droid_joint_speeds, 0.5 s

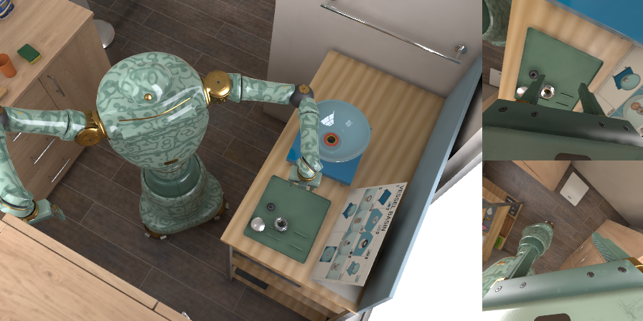R joints 15 132 -4 105 164 -103 40, 345 -454 373, 0 0 -100, 0 -100 0, 110. L joints 81 70 -71 96 -135 118 -52, 460 429 168, 0 1 -100, 61 79 0, 64. Torso joints 356. Base. Camera 971 -50 1808, -38 17 -91, 36 93 2

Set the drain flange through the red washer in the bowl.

[0.00, 0.00, 0.00, 0.00, 0.00, 0.00, 0.00, 0.00, -0.16, -0.52, 0.02, -0.30, -0.18, -0.11, 0.84, 0.41, 0.000, 0.000, 0.000, 0.000]
